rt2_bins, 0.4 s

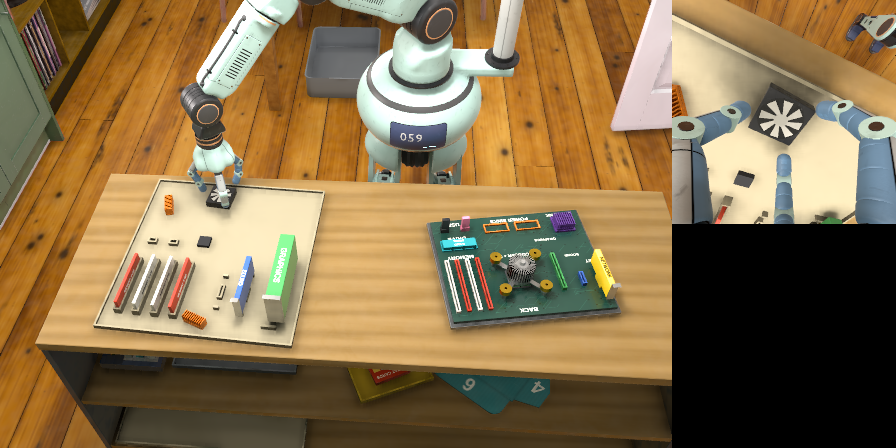R 348 -467 41, 0 0 -100, 13 99 0, 75, tips 0 -46 146, 39 22 147, -39 23 147. Base. Camera 1472 -49 1176, -67 -9 -74, -9 100 -4

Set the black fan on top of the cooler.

0 128 128 116 128 128 128 114 128 128 128 128 128 128 128 128 128 128 128 128
